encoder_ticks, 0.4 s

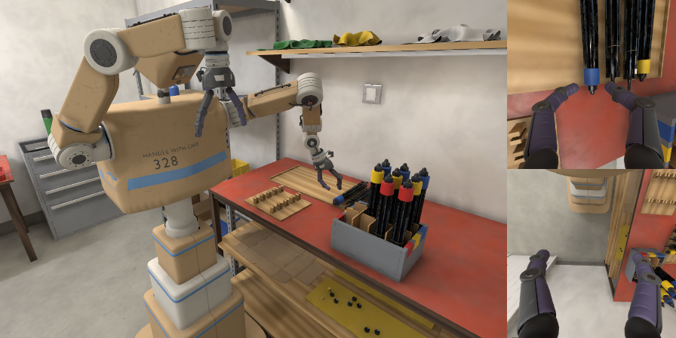R joints 154 -18 -138 56 69 96 -156, 284 33 1269, 0 0 -100, 0 100 0, 126, tips 0 -74 146, 0 74 147. L joints 114 21 125 119 44 -26 -41, 290 591 888, 34 28 -90, 93 0 36, 40, tips 0 29 146, 0 -28 146. Torso joints 517. Base. Camera 885 -394 1447, -69 61 -39, 67 74 -4
3797,1842,483,2683,2832,3145,273,126,0,-74,146,0,74,147,3348,2291,3475,3399,2545,1754,1585,40,0,29,146,0,-28,146,517,0,0,2048

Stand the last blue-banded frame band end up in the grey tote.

3798,1842,483,2683,2832,3145,273,126,0,-74,146,0,74,147,3288,2289,3528,3353,2516,1728,1632,40,0,29,146,0,-28,146,517,0,0,2048
